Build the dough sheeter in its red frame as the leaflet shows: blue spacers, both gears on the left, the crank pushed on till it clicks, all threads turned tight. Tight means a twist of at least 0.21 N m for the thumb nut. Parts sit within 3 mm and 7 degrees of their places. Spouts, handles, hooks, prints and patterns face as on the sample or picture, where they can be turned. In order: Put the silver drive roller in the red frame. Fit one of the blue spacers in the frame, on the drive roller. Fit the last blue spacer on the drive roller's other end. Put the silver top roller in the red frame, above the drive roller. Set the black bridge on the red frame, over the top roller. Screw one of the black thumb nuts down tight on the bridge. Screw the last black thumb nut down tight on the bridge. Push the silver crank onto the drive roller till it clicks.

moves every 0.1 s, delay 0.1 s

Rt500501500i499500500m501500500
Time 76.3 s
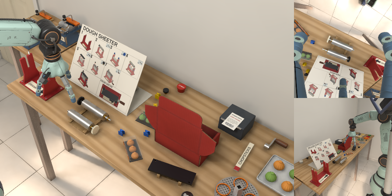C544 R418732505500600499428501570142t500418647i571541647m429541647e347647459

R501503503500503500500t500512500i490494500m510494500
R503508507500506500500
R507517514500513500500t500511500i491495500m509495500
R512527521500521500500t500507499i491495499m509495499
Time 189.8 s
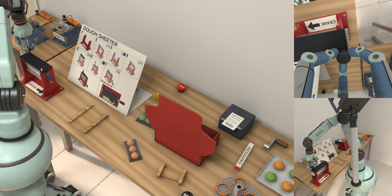C544 R354763615500600499495501600022t500482646i518509646m483509646e367653543

R500499502500555500500
R500499502500554500500
R501499502500554500500i474489484
R501499501500554500500
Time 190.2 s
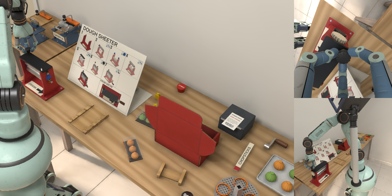C544 R354763615500600499569501572022t500482646i518509646m483509646e367653543

R501499501500554500500
R501499501500555500500
R502499501500554500500
R502499501500554500500
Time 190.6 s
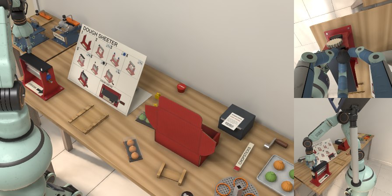C544 R354763615500600499600500499022t500482646i517510645m483509646e367653543

R502498501500555500500
R502498500500554500500i476487485
R501499500499546499500
R501499500499537499500
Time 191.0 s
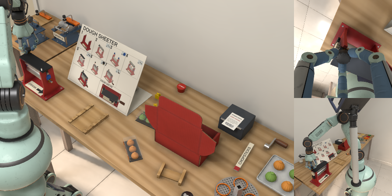C544 R354763615499600499568500427022t500482646i517510645m482508646e367653543

R501498500500521500500
hold
R501499500500501500500m526487484
hold
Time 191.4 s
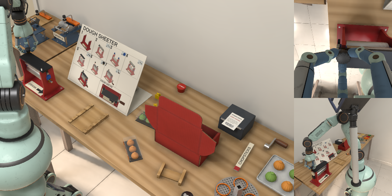C544 R354763615499600499539499408022t500482646i517510645m482509646e367653543

Rt500516492i481490489m520490489
Rt500506498i493496497m507496497
R501498499500497500500t500499500i501500500m499500500
R501498499500488500500t500497500i503501500m498501500
R501499500501477500500t500497500i503502500m497502500
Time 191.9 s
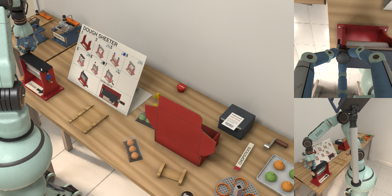C544 R354763615499600499540499408025t500481647i517510646m481509647e367653543

R501500500501463500500
R500500499500451500500i500501500
R500500500500447500500
R500500500501445500500t500500499
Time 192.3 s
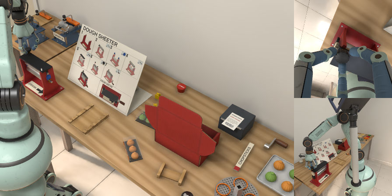C544 R354762615500600499581500441031t500477647i520512646m478511647e367653543

R500500500501445501500i500499500
R500500500500445501500
R501500500500444500500
R500500500501445500500
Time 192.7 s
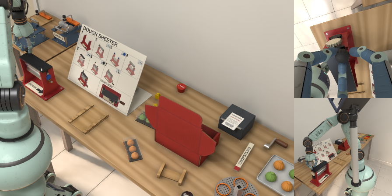C544 R354762615499600499598501519031t500477646i520512646m478511647e367653543

R500500500501446501500
R500500500500445500500
R500500500500445500500
R500499500501445501500
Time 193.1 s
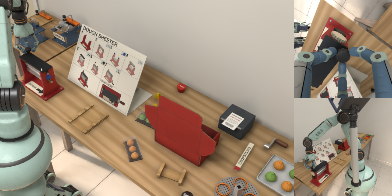C544 R354762615499600499552501585031t500477646i520511646m478511647e367653543

R501499500501445501500
R500500499501445500500
R500500500500446500500
R500500500500445500500
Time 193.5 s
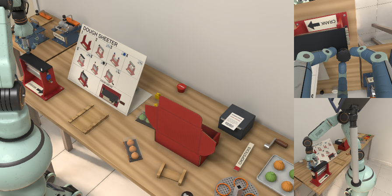C544 R354762615499600499473501596031t500477646i520512646m478511647e368653543

R500500500501445500500
R500500499501444500500
R500500500501445500500
R500500500500446500500
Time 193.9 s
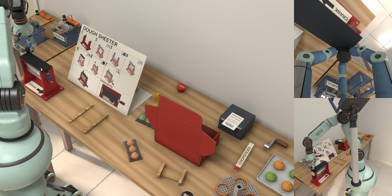C544 R354762615500600499410500544031t500477646i520512646m478511647e367653543

R500500500500445500500t500499501
R500500500501446500500i501501501m500501500
R500500500501445501500t500498501
R500500500500444501500t500499500
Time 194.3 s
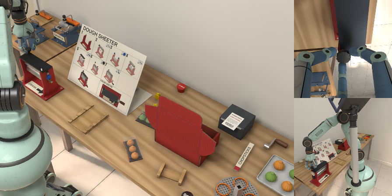C544 R354762615500600499407500464032t500476647i520511646m478511647e367653543

R501500500500445500500m500501500
R500500500501446500500i501500500
R500499500501454500500
R500499500501463500500
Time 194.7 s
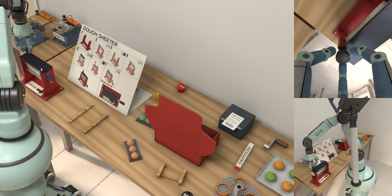C544 R354762615500600499463499407033t500475647i521512647m478512647e367653543

R500500500500478500500
R500500500500493500500
R500500500
hold
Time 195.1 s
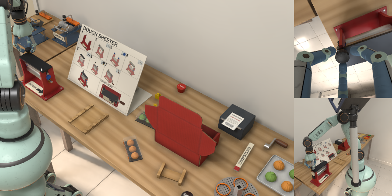C544 R354762615500600499498499400034t500475647i522512647m478512647e367653543

Rt500505500i495497500m505497500
hold
R500500500500501500500t500505500i495497500
R500501500500503500500t500501500i495497500m500500499
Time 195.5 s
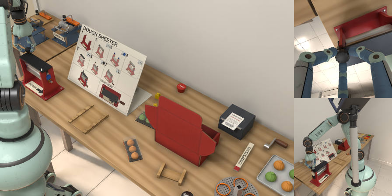C544 R354762615500600499498499400027t500479647i518510647m481511647e367653543

R500501500500507500500i495497499m500500499
R500501500500517500500t500505498i494497497m507496497
R500501500500528500500t500513494i485492492m517490492
R500500500500540500500t500517492i481491489m522487489
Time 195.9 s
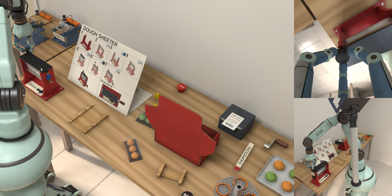C544 R354762615500600499479499402025t500479647i516508647m481512647e367653543

R500500500500550500500i481491489m520487489
R500500500500553500500t500517492i479490488m520486488
R500500500499553500500t500518491i477489486m522484486
R500500501499554500500t500520490i475488484m525482484
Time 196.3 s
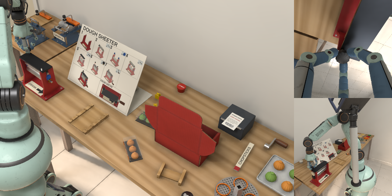C544 R354762615500600500419500442023t500481646i516508646m483512646e367653542

R500500501500554500500t500521489i473487482m526482483
R500500501500555500500
R501500501500554500500
R501500501500554500500
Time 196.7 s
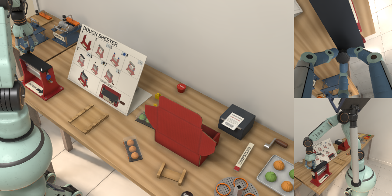C544 R354762615500600499402500519022t500481646i516508646m483512646e367653543

R501500501500555500500m525481483
R501500501499553500500
R501500501499554500500
R501500501499555499500
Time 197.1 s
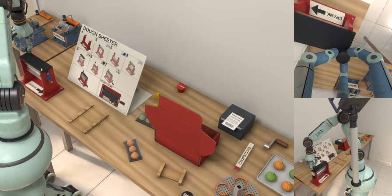C544 R354762615500600499447500585022t500481646i516508646m483512646e367653543

R502500500500554499500
R502500500500553500500i472488482m524480483
R502501500500554500500
R502501500499554500500
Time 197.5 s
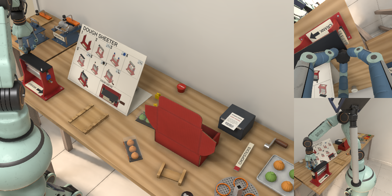C544 R354762615500600499525501597022t500481646i516508646m483511646e367653543

R502501499499555500500
R502501499500554500500
R501501499500554500500
R501501498499554500500
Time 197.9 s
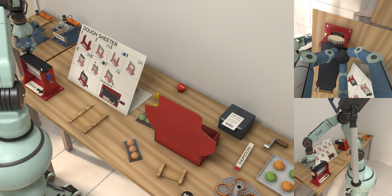C544 R354762615500600500588500548022t500481646i516508646m483511646e367653543

R501501498499555500500
R501501498499554500500
R500501498499554500500
R500501498499554500500
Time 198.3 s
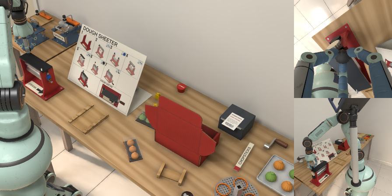C544 R354763615500600499595500468022t500481646i516508646m483511646e367653543

R500501498500553499500
R499501498500546499500
R499501498500536500500
R499501499499522500500
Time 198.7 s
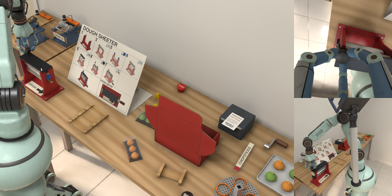C544 R354763615500600499550499413022t500481646i516508646m483510646e367653543

hold
hold
hold
R498501499500499500500t500511495i485494492m513489493
R498501499500497500500t500501500i499500500m501500500
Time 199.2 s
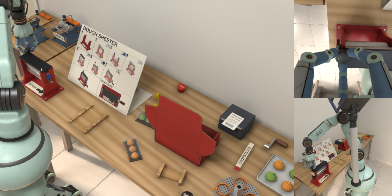C544 R354763615500600499538499408022t500481646i516508646m483510646e367653543

R498501499500488501500t500498500i502501500m498501500
R499501499500477501500t500496500i503502500m497502500
R499501499500464500500m497502500
R499501499500454500500
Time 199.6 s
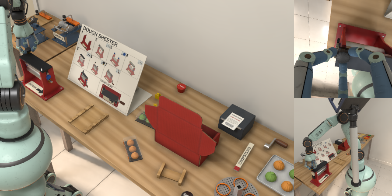C544 R354763615500600499560499420029t500477647i519511647m480512646e367653543

R500500500500449501500i501500500m499500500
R500500500500449501500
R500500500501449501500i500499499
R500500500501448500500
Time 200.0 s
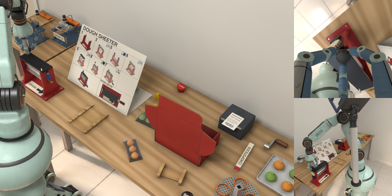C544 R354763615500600498598500483032t500476646i520511647m479512647e367653543

R500500500500449500500
R500500500500448500500
R500500500500449501500
R500500500500449501500
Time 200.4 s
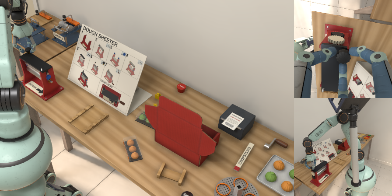C544 R354763615500600499583501556031t500476646i520511646m479512647e367653543

R500500500500448500500
R500500500500448500500
R500500500500449500500
R500500500500449501500i501501501
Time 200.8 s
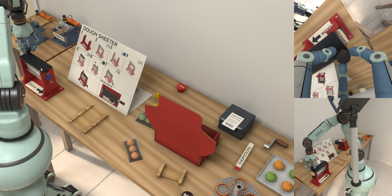C544 R354763615500600498519502598031t500476646i520511646m479512647e367653544

R500500499500449501500t500499500
R500500500500449500500
R499500500500448500500i501501500
R499500500500448501500
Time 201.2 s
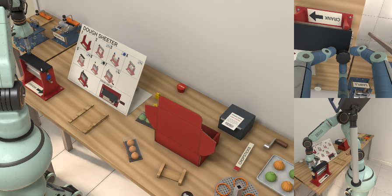C544 R354763615501600498446502584033t500476646i521512647m479512647e367653543

R500500500500448501500
R501500500501449500500
R500500500501449500500
R500500500500449500500
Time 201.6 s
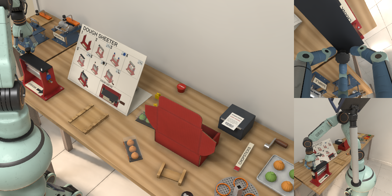C544 R354763615501600499402501521033t500475646i522512647m479512647e367653543

R500500500500449500500
R500500500500449501500
R500500500500449501500
R500500500500448500500
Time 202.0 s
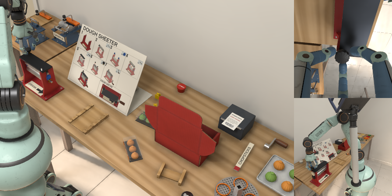C544 R354763615500600499415499447033t500475646i522512647m479512647e367653543

R500500500501449500500
R500500499501449501500
R500500499500456500500
R500500500500466500500
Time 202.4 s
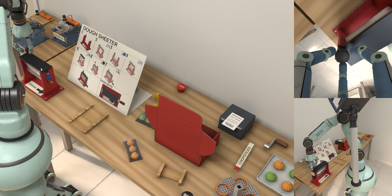C544 R354763615500600499475499403033t500475646i522512647m479512647e367653543

R499500501500480500500
R500500500
hold
hold
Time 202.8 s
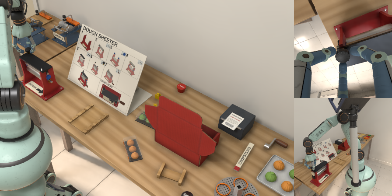C544 R354763615500600499499499400033t500475646i522512647m479512647e367653543

Rt500505500i495498500m504498500
hold
R500500500500503500500i495498500m504498500
R500500500500507500500t500499500i495497500m504497500
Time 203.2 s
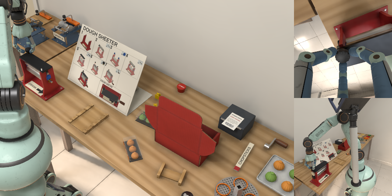C544 R354763615500600499498499400027t500478647i518511647m482511647e367653543

R500500500500517500500i500499500m504497500
R500500500500528500500m502499500
R500500500500540500500t500511496i489495494m509494495
R500501500500550500500t500518493i480490489m516489490
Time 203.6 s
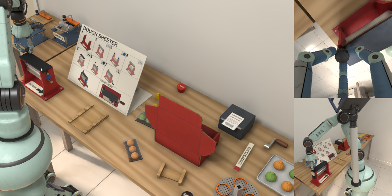C544 R354763615500600499466499406027t500476647i519510647m484511647e367653543

R500500500500553500500t500520491i478489487m518486487
R500500500499553500500t500520491i478487487m520485486
R500500500499554499500t500522489i476486485m523483484
R501499500500555499500t500523489i476485484m524482483
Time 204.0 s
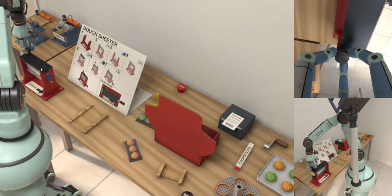C544 R354763615500600499409500459023t500479647i515509646m485511646e367653543

R501499500500554500500
R501500499500554500500m523481482
R501499499500553500500
R501499499499553500500
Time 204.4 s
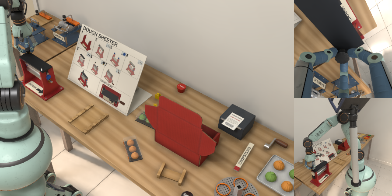C544 R354763615501600499408501538022t500479647i515510646m485511646e367653543

R501499499499554500500
R501499499500554500500
R501499498500555500500m523479482
R500499498499555500500
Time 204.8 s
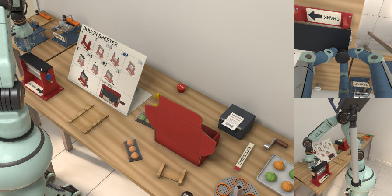C544 R354763615501600499464501593022t500479646i515510646m485511646e367653543

R500499498499554500500
R500499498500554499500
R500499498500554499500
R500499498500554500500
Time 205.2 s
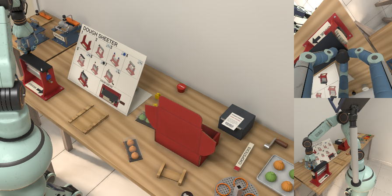C544 R354763615501600499543501590022t500479647i515510646m485511646e367653544

R500499498500554500500m522478482
R499499498500554500500
R499499498500554500500
R499499498500555500500
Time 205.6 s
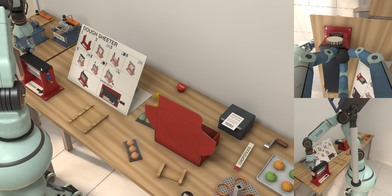C544 R354763615500600499595500530022t500479647i515510646m485511646e367653544

R499499499499555500500
R499499499499554500500
R498499499500554500500t500522488i477484485
R498499499500553499500
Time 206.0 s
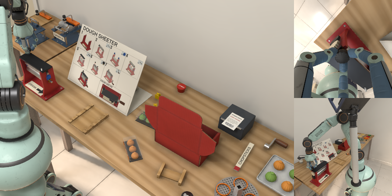C544 R354763615500600498587499451022t500479647i515510646m485510646e367653544

R498499500500547499500
R499499500500537500500
R499499500500520500500
R499499501500507500500
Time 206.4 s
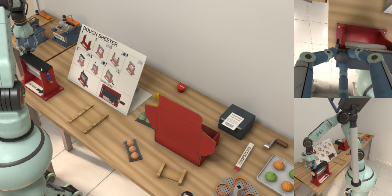C544 R354763615500600499542499409022t500479647i515510646m485510646e367653543

Ri478485485m522478481
hold
Rt500517492i483488490m519486487
Rt500506498i494496498m506494497
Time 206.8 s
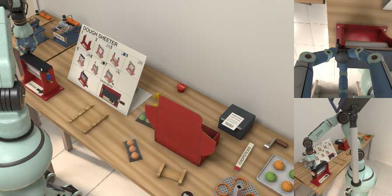C544 R354763615500600499540499408022t500479646i515510646m485510646e367653543

R499499501500497500500t500499500i501500500m499501500
R499499501500488500500t500497500i503501500m497501500
R499499501500477501500t500496500i503501500m497501500
R499500501500463501500
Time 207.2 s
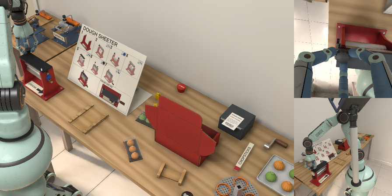C544 R354763615500600499551499414028t500477647i518512647m482512647e367653543

R500500500500453500500t500499500i501500499
R500500500501448500500t500501500
R500500500501447501500
R500500500500447501500i502501500m498501500
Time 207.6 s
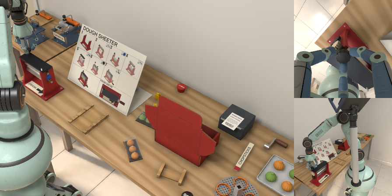C544 R354763615500600499594500467031t500475647i519512646m481512647e367653543

R500500500500446500500
R500500500500447500500
R500500500500447501500
R500500500500447501500m499500500
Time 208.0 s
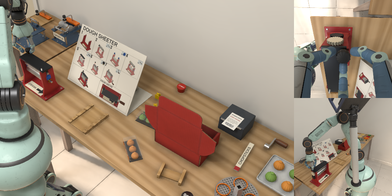C544 R354763615500600499589501545033t500476647i521513646m479513647e367653543

R500500500500448500500t500499500i501499500
R500500500500447500500
R500500500500446501500
R500500500500448501500
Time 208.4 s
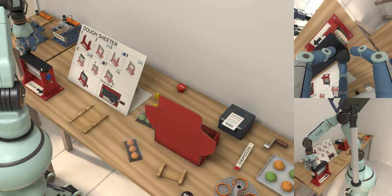C544 R354763615500600498530502595034t500475647i522512646m479513647e367653544

R500500500500447500500
R500500500500447500500
R500500500500447501500
R500500500501447501500
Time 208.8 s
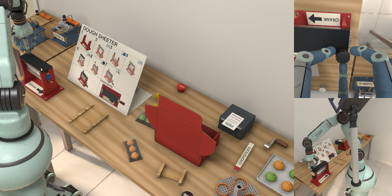C544 R354763615500600498452502588034t500475647i522512646m479513647e367653544

R500500500501447500500
R500500500500447500500
R499500500500448500500
R500500500500447500500
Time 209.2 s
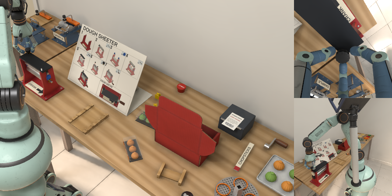C544 R354763615500600499404501527034t500475647i522512646m479513647e367653544

R500500500500447500500
R500500500500447501500
R500500500500447501500
R500500500501447500500
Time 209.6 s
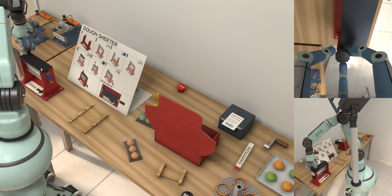C544 R354763615500600499414499449034t500475647i522512646m479513647e367653544

R500500500501449500500
R500500500500456500500
R500500501500465500500
R500500501500479501500
